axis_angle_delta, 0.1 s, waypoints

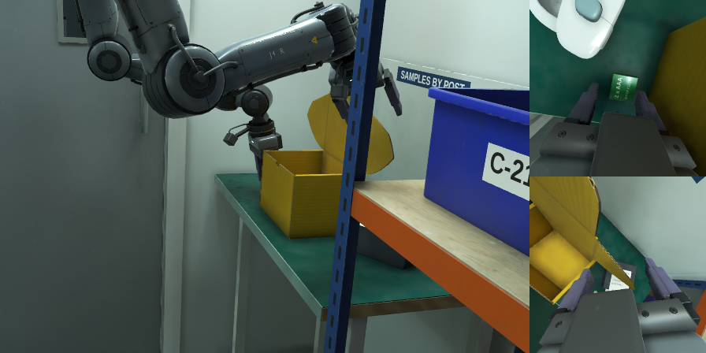R 591 -90 280, 59 22 -78, 72 -58 38, 88. L 493 242 46, 21 0 -98, 2 -100 0, 64. Base. Camera 23 -1136 467, 30 91 -27, 95 -30 7

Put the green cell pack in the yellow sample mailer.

right position: 0.0 0.1 0.0
left position: 0.1 -0.4 -0.8; rotation: -0.65 0.01 0.76 0.2
base: 0.0 0.0 0.0
